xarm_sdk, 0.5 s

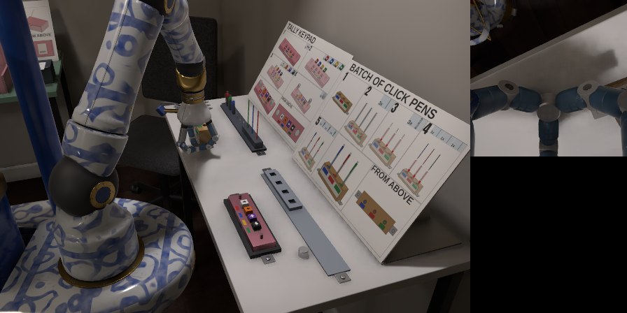R 220 410 23, 0 0 -100, 64 77 0, 15, tips 0 -16 132, 13 8 132, -13 8 132. Camera 306 -586 596, 2 86 -52, 100 -3 -2
arm.set_servo_cartesian([220.0, 410.1, 23.1, 179.9, 0.0, 140.0])
arm.set_gripper_position(91)
arm.move_thumb(0.0, -16.1, 132.0)
arm.move_index(13.4, 7.8, 132.0)
arm.move_middle(-13.1, 7.6, 132.0)

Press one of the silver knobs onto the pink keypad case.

arm.set_servo_cartesian([273.3, 298.6, 48.8, 180.3, 0.2, 128.8])
arm.set_gripper_position(3)
arm.move_thumb(0.0, -11.5, 129.5)
arm.move_index(7.2, 4.1, 128.0)
arm.move_middle(-6.3, 3.8, 128.0)
